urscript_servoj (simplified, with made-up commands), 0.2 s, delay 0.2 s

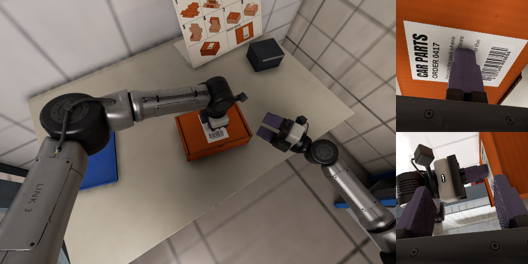R joints -5 47 -12 115 114 -26 24, 462 -250 135, 64 76 -8, -10 -2 -99, 68. L joints 80 1 -101 78 82 -77 0, 505 -92 91, 0 0 -100, -98 -21 0, 0. Torso joints 351. Base. Head -6 66. Camera 220 -7 677, 41 -4 -91, -11 -99 0
right: servoj([-0.0910, 0.8189, -0.2008, 2.0094, 1.9831, -0.4533, 0.4238])
right: rq_move(71)
left: servoj([1.3984, 0.0252, -1.7558, 1.3588, 1.4367, -1.3483, 0.0026])
left: rq_move(255)
set_torso([0.351])
set_base([0.000, 0.000, 0.0000])
set_head([-0.1065, 1.1504])

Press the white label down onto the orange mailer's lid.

right: servoj([0.0448, 0.8083, -0.0896, 1.7426, 2.2248, -0.9085, 0.2565])
right: rq_move(0)
left: servoj([1.4100, 0.0368, -1.7480, 1.4411, 1.4344, -1.3697, 0.0693])
set_base([0.000, 0.000, 0.0001])
